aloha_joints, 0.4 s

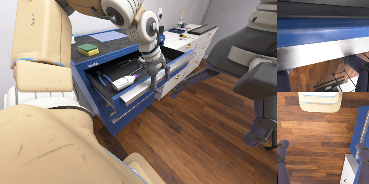R joints 164 -19 -106 71 -71 72 94, 281 39 181, 0 0 -100, 0 100 0, 126, tips 0 -74 146, 0 74 147. L joints -28 138 60 128 -55 17 4, 406 209 80, 36 -25 -90, 93 15 33, 59, tips 0 38 146, 0 -37 147. Torso joints 296. Camera 106 61 348, 49 51 -71, 72 -70 0
[-0.481, 2.402, 1.040, 2.230, -0.965, 0.300, 0.075, 0.47, 0.000, 0.038, 0.146, 0.000, -0.037, 0.147, 2.859, -0.337, -1.850, 1.243, -1.246, 1.261, 1.636, 1.00, 0.000, -0.074, 0.146, 0.000, 0.074, 0.147, 0.296]

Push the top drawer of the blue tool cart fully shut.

[-0.393, 2.338, 0.934, 2.199, -1.136, 0.333, -0.154, 0.48, 0.000, 0.039, 0.146, 0.000, -0.038, 0.147, 2.857, -0.339, -1.851, 1.241, -1.245, 1.261, 1.636, 1.00, 0.000, -0.074, 0.146, 0.000, 0.074, 0.147, 0.297]
